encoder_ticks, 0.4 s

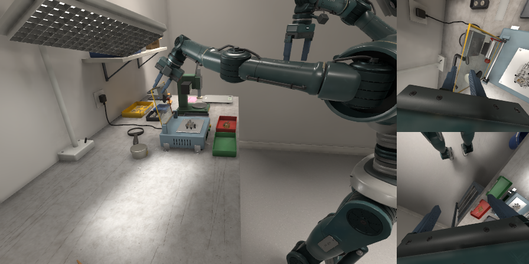R joints 124 13 -88 94 -56 97 -96, 352 13 365, 0 0 -100, 0 100 0, 110. L joints 95 28 -82 34 -124 77 -37, 712 430 255, 40 42 -82, -57 -58 -58, 29. Torso joints 479. Camera -116 803 476, 74 -51 -44, -58 -81 -3
3457,2199,1052,3120,1409,3152,954,110,3125,2365,1111,2439,636,2928,1625,29,479

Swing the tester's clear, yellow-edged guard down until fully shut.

3457,2198,1052,3119,1409,3152,954,110,3116,2444,1097,2648,608,2977,1742,29,479
